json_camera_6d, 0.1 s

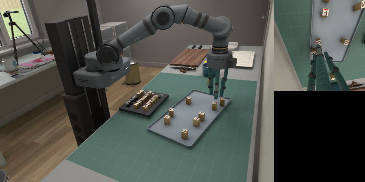R 369 12 956, 10 89 44, -98 16 -9, 37. Base. Camera 546, -11 -89 -44
{"arm": {"position": [0.369, 0.012, 0.956], "rotation": [0.146, 0.428, -0.892, -0.984, 0.155, -0.087], "gripper": 0.037}, "base": [0.000, 0.000, 0.000]}

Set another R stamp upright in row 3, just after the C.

{"arm": {"position": [0.392, 0.013, 0.947], "rotation": [0.153, 0.416, -0.896, -0.981, 0.170, -0.089], "gripper": 0.037}, "base": [0.000, 0.000, 0.000]}
